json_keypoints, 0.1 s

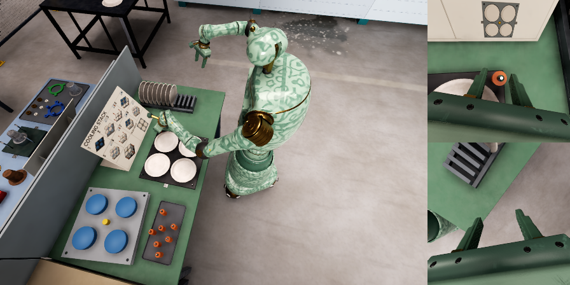R 473 -356 219, 24 12 -96, 76 -64 11, 63. L 650 92 53, 52 -14 -84, -26 -97 0, 42. Base. Camera 133 708 1127, 12 -47 -87, -98 -21 -2
{"right": {"points": [444.3, -369.8, 335.0, 441.5, -329.2, 214.7, 504.3, -382.7, 223.8]}, "left": {"points": [587.6, 108.6, 154.4, 641.9, 62.5, 53.0, 657.8, 121.9, 53.1]}, "base": [0.0, 0.0, 0.000]}

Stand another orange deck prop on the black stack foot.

{"right": {"points": [444.2, -369.7, 335.0, 441.5, -329.1, 214.7, 504.3, -382.6, 223.9]}, "left": {"points": [586.2, 110.7, 183.7, 641.0, 65.2, 82.4, 656.2, 124.9, 82.5]}, "base": [0.2, -0.1, -0.001]}
